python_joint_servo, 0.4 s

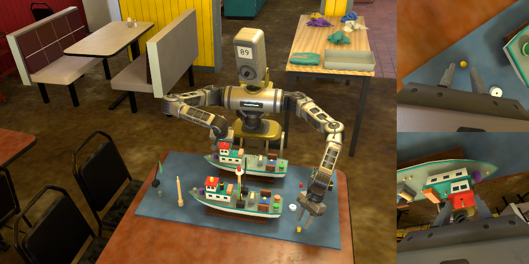R joints 107 33 -99 105 -49 96 71, 310 -101 185, -49 0 -87, 0 -100 0, 51. L joints 89 39 -102 54 -71 63 -36, 621 295 55, 23 -25 -94, -72 -69 0, 36. Torso joints 316. Base. Camera 1723 229 1212, -80 -26 -55, -27 96 -6
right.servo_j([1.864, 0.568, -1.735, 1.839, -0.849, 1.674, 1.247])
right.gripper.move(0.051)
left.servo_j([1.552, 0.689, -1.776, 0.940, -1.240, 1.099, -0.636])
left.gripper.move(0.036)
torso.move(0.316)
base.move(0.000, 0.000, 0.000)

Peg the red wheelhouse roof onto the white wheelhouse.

right.servo_j([1.861, 0.571, -1.737, 1.846, -0.857, 1.668, 1.249])
right.gripper.move(0.041)
left.servo_j([1.553, 0.688, -1.776, 0.940, -1.240, 1.101, -0.636])
